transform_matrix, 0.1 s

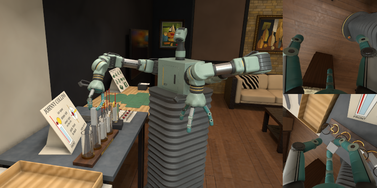R 632 -12 273, 35 35 -87, -62 -61 -49, 35, tips 0 -32 146, 20 10 149, -20 10 149. L 320 439 272, 0 0 -100, 0 -100 0, 142, tips 0 82 147, 71 -41 147, -71 -41 147. Base. Camera 1048 1115 670, -52 -81 -26, -84 54 1
right matrix: 0.702 -0.622 0.345 0.632 -0.712 -0.609 0.350 -0.012 -0.008 -0.492 -0.871 0.273; gripper: 0.035; thumb: 0.000 -0.032 0.146; index: 0.020 0.010 0.149; middle: -0.020 0.010 0.149
left matrix: 1.000 0.000 -0.002 0.320 0.000 -1.000 -0.002 0.439 -0.002 0.002 -1.000 0.272; gripper: 0.142; thumb: 0.000 0.082 0.147; index: 0.071 -0.041 0.147; middle: -0.071 -0.041 0.147
base: 0.000 0.000 0.000

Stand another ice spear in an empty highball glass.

right matrix: 0.702 -0.627 0.337 0.631 -0.712 -0.608 0.353 -0.014 -0.016 -0.488 -0.873 0.230; gripper: 0.021; thumb: 0.000 -0.032 0.147; index: 0.015 0.009 0.147; middle: -0.014 0.009 0.148
